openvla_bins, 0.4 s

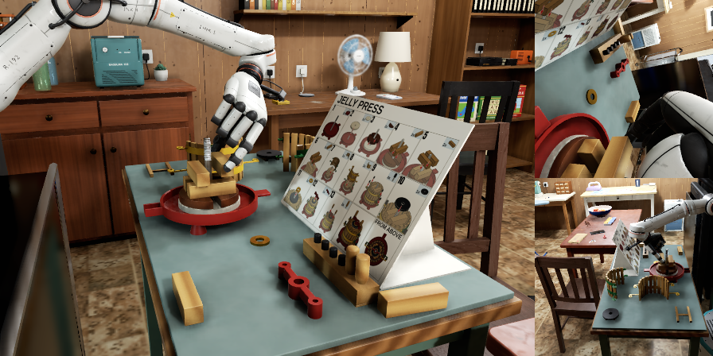R -101 -49 995, -55 83 5, 37 30 -88, 67, tips 21 7 177, 22 126 178, 9 64 89, -15 60 80, -31 59 72. Base. Camera 414, 0 -95 -31

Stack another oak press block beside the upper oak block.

124 140 130 128 128 128 97 128 128 128 128 128 128 128 128 128 128 128 128 128 128 128 128 128 128
